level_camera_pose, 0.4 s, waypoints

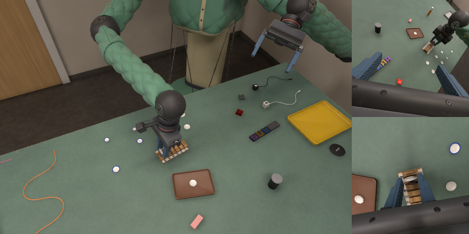R -45 725 472, -15 99 -9, -53 0 85, 29. L 312 500 671, -47 57 -67, -88 -22 43, 110. Camera 766, 0 76 65, 100 0 0
R489681368485599491447500585029 L578625418453557433412478543110

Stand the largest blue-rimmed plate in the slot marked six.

R488682368486599491447500585027
